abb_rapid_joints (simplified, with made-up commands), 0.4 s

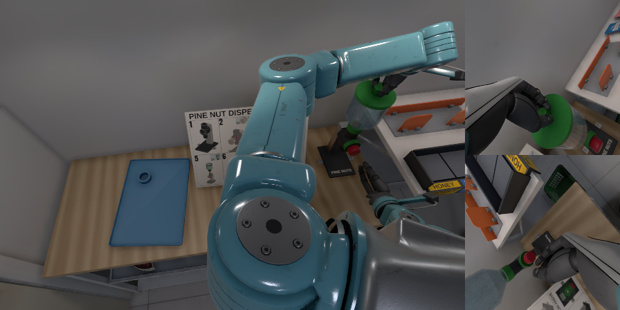R joints 32 15 -85 86 -28 -54 -117, 461 28 190, 85 53 8, 23 -22 -95, 5, tips 15 37 125, 21 57 126, 4 56 125. L joints 76 14 -77 74 37 -81 69, 597 73 366, 3 2 -100, -98 -19 -3, 10, tips 16 -33 123, 24 -55 124, 4 -63 124. Torso joints 549. Base. Camera -25 243 836, 50 23 -84, 37 -93 -3
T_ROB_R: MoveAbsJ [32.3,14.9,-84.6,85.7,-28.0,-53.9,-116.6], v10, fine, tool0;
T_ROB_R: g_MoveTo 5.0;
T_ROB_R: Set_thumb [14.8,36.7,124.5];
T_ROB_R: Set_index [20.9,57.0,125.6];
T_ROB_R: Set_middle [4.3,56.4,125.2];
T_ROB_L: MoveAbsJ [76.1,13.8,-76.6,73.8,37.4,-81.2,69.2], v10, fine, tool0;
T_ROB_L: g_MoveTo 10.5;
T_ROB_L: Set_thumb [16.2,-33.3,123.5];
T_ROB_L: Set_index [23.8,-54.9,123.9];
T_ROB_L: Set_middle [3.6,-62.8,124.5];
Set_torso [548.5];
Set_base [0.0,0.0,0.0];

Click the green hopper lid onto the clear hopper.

T_ROB_R: MoveAbsJ [32.6,14.6,-84.6,85.0,-27.6,-53.5,-116.8], v10, fine, tool0;
T_ROB_R: g_MoveTo 4.8;
T_ROB_R: Set_thumb [15.0,36.7,124.8];
T_ROB_R: Set_index [21.0,56.7,125.9];
T_ROB_R: Set_middle [4.3,57.3,125.3];
T_ROB_L: MoveAbsJ [74.6,13.3,-77.3,71.5,36.8,-79.2,68.9], v30, fine, tool0;
T_ROB_L: g_MoveTo 0.4;
T_ROB_L: Set_thumb [19.0,-65.2,108.9];
T_ROB_L: Set_index [19.5,-40.0,116.6];
T_ROB_L: Set_middle [4.6,-50.8,119.5];
Set_base [0.1,0.0,0.0];
